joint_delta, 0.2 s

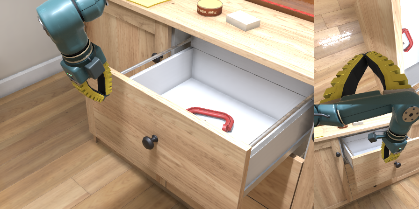R joints 26 3 71 26 20 -109 -21, 392 -168 190, -1 36 -93, 0 93 36, 0. Torso joints 272. Camera 1040 -637 734, -57 57 -59, 71 71 0

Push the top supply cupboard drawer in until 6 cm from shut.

R506639358428570548487500
